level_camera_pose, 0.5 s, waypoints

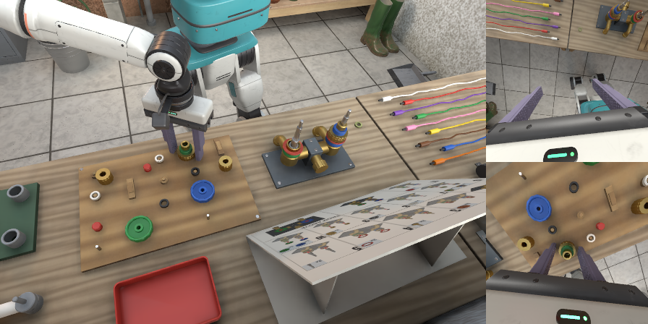R -103 555 401, 0 100 0, -96 0 29, 56. L 321 251 745, 0 100 0, -82 0 -57, 128. Base. Camera 1429, 5 83 56, 100 -6 0
R474639350500600500404500529056 L580563436500600500418500443128 B500500500

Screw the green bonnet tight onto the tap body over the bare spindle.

R474638350500600500404500528032
